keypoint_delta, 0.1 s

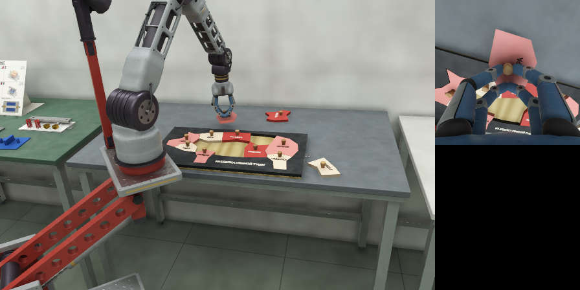R -11 645 1582, 1 100 1, 100 -1 6, 11, tips 19 -12 146, 18 15 146, -18 5 145, -18 -5 145. Base. Camera 739, -3 45 89, 100 6 0

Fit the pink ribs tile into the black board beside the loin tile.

R502500458511500508485500488t500521489i500469483m500471481r500529481 B500500500
